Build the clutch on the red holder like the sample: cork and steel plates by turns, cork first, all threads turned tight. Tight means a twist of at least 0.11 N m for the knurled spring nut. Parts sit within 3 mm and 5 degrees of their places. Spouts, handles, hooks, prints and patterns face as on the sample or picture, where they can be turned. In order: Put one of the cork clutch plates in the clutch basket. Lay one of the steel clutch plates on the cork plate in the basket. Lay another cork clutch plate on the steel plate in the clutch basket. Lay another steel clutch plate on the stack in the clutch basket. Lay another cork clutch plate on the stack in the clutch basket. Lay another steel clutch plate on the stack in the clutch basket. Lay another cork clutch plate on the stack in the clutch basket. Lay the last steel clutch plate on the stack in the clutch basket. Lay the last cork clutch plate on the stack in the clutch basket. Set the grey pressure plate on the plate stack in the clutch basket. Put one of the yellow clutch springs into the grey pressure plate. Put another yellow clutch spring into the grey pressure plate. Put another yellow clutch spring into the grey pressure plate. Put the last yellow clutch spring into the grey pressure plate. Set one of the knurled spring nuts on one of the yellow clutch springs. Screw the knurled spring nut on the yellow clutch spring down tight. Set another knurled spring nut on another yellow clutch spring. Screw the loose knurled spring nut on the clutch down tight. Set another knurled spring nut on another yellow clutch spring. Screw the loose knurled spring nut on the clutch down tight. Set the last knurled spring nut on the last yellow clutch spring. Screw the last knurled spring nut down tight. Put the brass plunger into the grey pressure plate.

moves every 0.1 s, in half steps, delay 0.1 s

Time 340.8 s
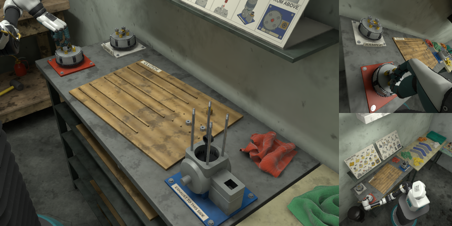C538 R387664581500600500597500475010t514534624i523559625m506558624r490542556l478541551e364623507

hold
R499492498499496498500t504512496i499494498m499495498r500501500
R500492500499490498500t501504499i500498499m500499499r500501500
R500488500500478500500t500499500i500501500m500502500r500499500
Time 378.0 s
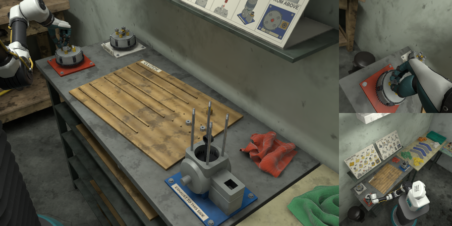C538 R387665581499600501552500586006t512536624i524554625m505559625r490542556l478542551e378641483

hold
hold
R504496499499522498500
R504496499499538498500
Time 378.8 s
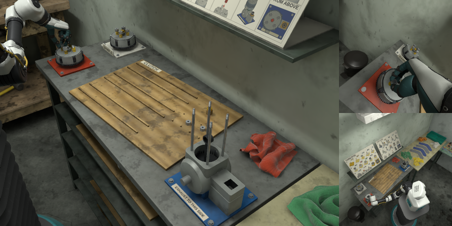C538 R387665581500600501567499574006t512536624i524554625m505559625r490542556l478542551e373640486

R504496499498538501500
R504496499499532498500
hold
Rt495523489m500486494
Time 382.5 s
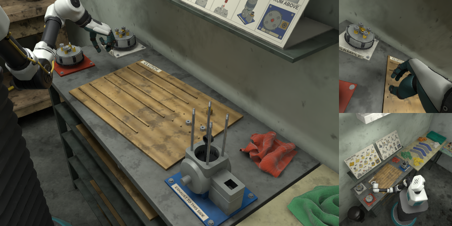C538 R441659557500600500593500536019t515530625i523563625m506564625r490540566l479539560e396637476

B488470420
B488471423
R497496500500500500500 B489473427
R496496501 B490476434
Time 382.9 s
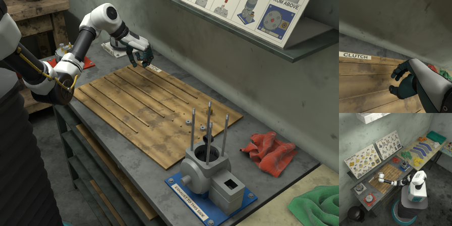C538 R482659522500600500599500512019t515530625i523563625m506564625r490540566l479539560e421637453

B492479443
B493482453
B495487465
B497492477
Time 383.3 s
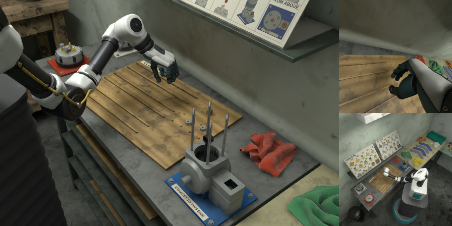C538 R500659499500600500600500497019t515530625i523563625m506564625r490540566l479539560e430637439

hold
hold
hold
hold
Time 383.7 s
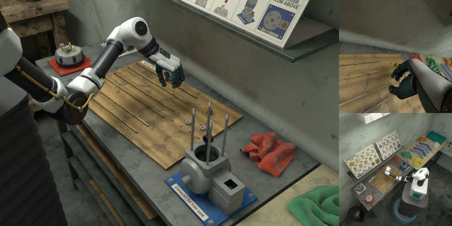C538 R502659496500600500600500496019t515530625i523563625m506564625r490540566l479539560e431637437

hold
hold
hold
hold
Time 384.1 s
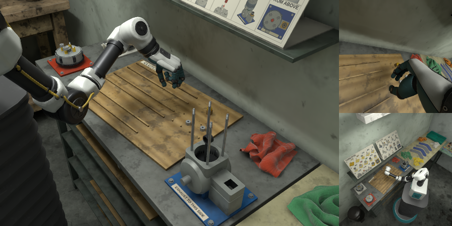C538 R502659496500600500600500496019t515530625i523563625m506564625r490540566l479539560e431637437

hold
R501496496500486500500t500497500i500504500m500504500
R505496489500472500500
R507496483500464500500m500503500
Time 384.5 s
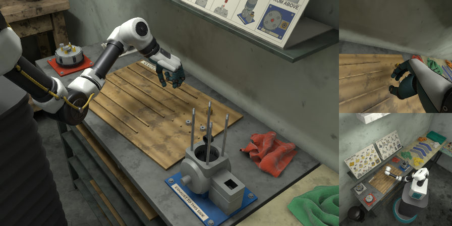C538 R503659496500600500600500505023t515528625i523566625m506566625r490540566l479539560e432638434

R507496483500464500500
R508496486501462498500
R508496486501462498500
R506496487500462500500
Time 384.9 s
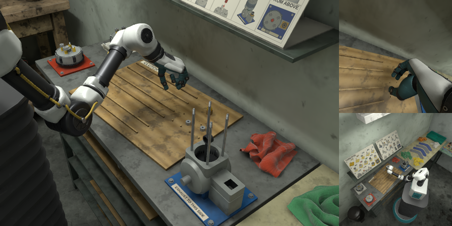C538 R505659492501600500595499531025t514527625i523567625m506567625r490540566l479539560e436640425

R508496486500462500500
R508496486500462500500
R508496486500462500500
R506496485500462500500
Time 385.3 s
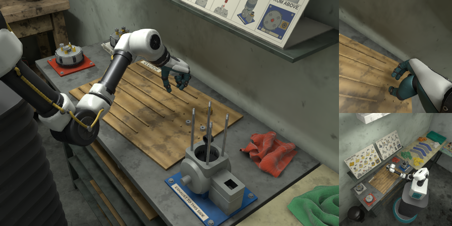C538 R507659490500600500585500553026t514527625i523567625m506567625r490540566l479539560e441640418

R508496486500462500500
R508498486500462500500
R508500486502462501500
R508502486502462501500
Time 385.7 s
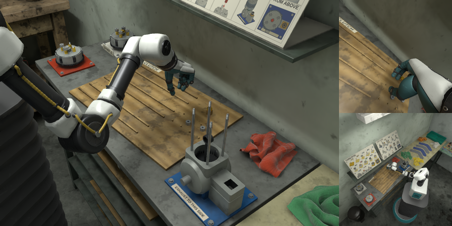C538 R509659487501600500567500575026t514527625i523567625m506567625r490540566l479539560e449638408

R508502486500464500500
R508504486500462500500
R508508486500462500500
R509510487500462500500
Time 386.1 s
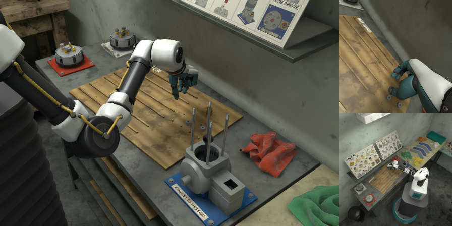C538 R511660484500600500544500590026t514527625i523567625m506567625r490540566l479539560e457633399

R506514487502464501500
R506514487502462501500
R508514486500462500500
R509514487501462498500
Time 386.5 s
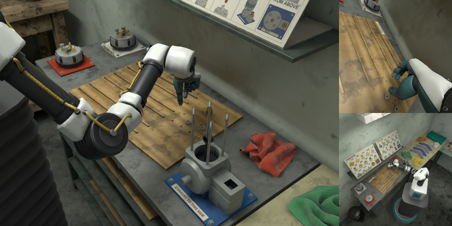C538 R513664481500600500518500598026t514527625i523567625m506567625r490540566l479539560e463627394

R509514487500462500500
R508514486500462500500
R508514486500462500500
R508516486500462500500
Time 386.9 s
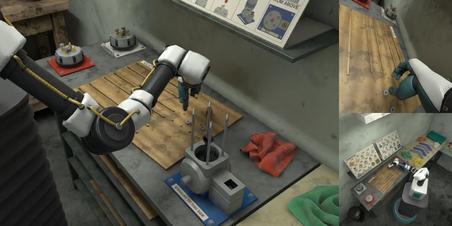C538 R515668478500600500488500599026t514527625i523567625m506567625r490540566l479539560e468623395

R506514487500462500500
R506514487500462500500
R506512487500464500500
R505510489500470500500
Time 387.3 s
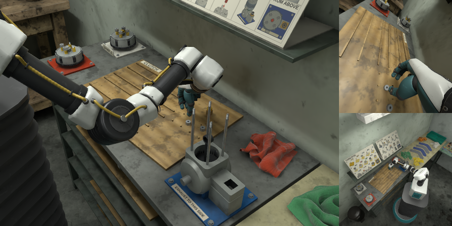C538 R517672475500600500462500592026t514527625i523567625m506567625r490540566l479539560e470621401

R503506492500478497500
hold
R497498498500496500500
hold
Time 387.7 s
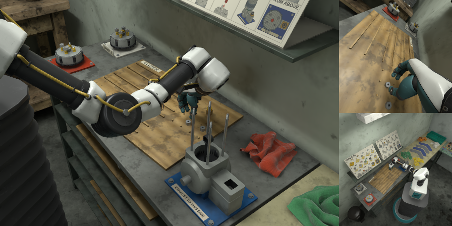C538 R518673474501600500453500588026t514527625i523567625m506567625r490540566l479539560e471620404

hold
R497512500
R499528502
R498534499
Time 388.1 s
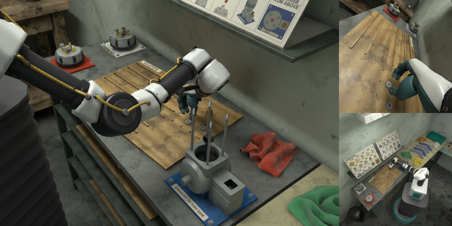C538 R518675474500600500452500588026t514527625i523567625m506567625r490540566l479539560e471621405

R498528499
R498522499
R497512500
R498504499
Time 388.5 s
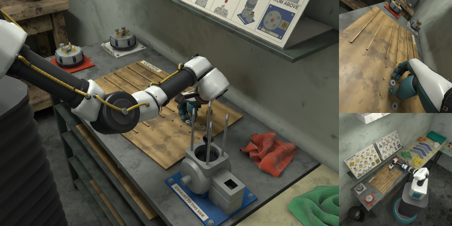C538 R518681474500600500452500588026t514527625i523567625m506567625r490540566l479539560e469622408

hold
hold
R496496499
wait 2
Rt501507500i500496500m500495500
hold
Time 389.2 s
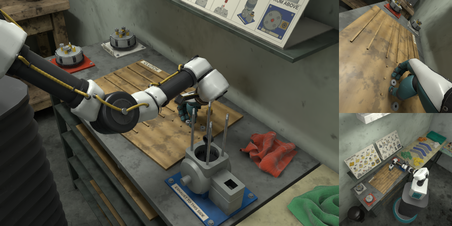C538 R518682474500600500452500588026t514527625i523567625m506567625r490540566l479539560e469622408

Ri500496500m500495500
Rt500506499i500496500m500495500
Rt500505499i500496500m500495500
Rt500502500i500496500m500495500
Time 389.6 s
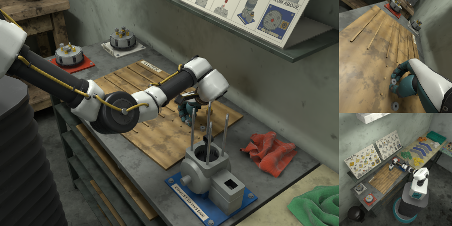C538 R518682474500600500452500588014t515534625i523563625m506562625r490540566l479539560e469622408

Rt499500500i500499500m500499500
Rt500505498i500499499m500498498r500500499l500500499
Rt501511497i500498499m500497498r500500497l500500498
Rt501513496i499496499m500495498l501500497
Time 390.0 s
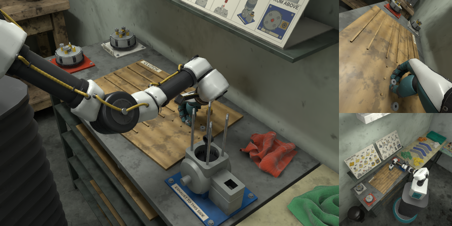C538 R518682474500600500452500588012t515533625i524561625m506560626r490540566l479539560e469622408

Rm500494498r500500497
Ri499494498m500493497r500500497l501501497
hold
Rr500500497l500500498
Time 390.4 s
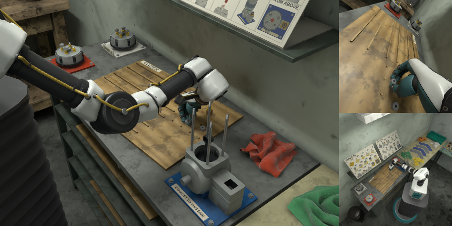C538 R518682474500600500452500588009t516536624i524561625m507560625r490540562l479539556e469622408

Rt500509497i499496499m499495498r500500497l500500498
R498492499t500507498i499497500l500500498
R497474500r500501497l500501498
R497456500i499497499
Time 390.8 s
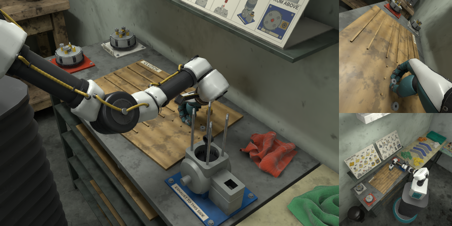C538 R518682474500600500452500588010t516536624i524561625m506560625r491540559l479540554e469622408

R497454498l500501499
R497464498r499501499l500501499
R497478498
hold
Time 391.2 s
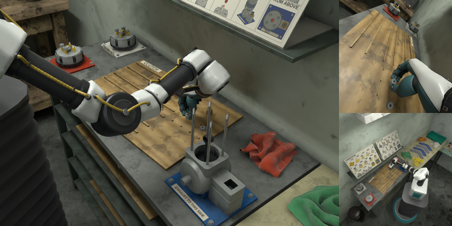C538 R518674474500600500452500588010t516535624i523561625m506560625r490541557l479541552e470621405

R497496500
hold
B500501501
B502506505
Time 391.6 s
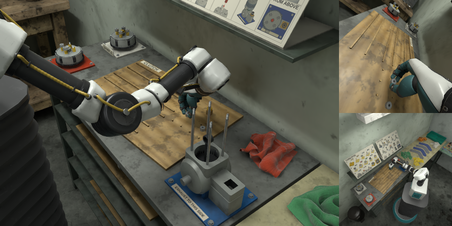C538 R518673474500600500452500588010t516535624i523561625m506560625r490542557l478541552e471620405

B506517514
B511530525
B514543535
B517552543
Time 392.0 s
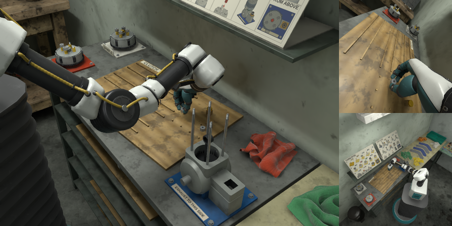C538 R509674487500600501448499585010t516535624i523561625m506560625r490542557l478541552e463621419

R493496505498500499500 B519559548
B520562551
B520563552
Rt499507498m500496499r500501499 B519561551
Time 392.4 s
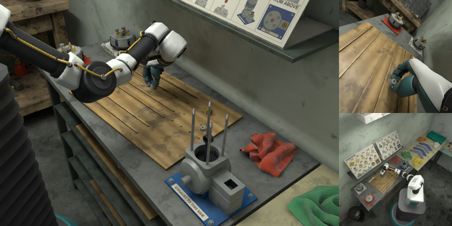C538 R483673521500600500438500579010t516535624i523561625m506560625r490542557l478541552e448621443

B517555546
B515548540
B512538532
B509526522
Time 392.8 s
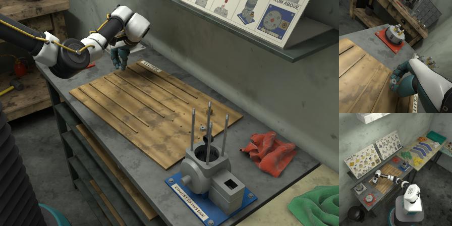C538 R450673552501600500428501569010t515535624i523561625m506560626r490542556l478541551e427620471

B504512511
hold
hold
hold
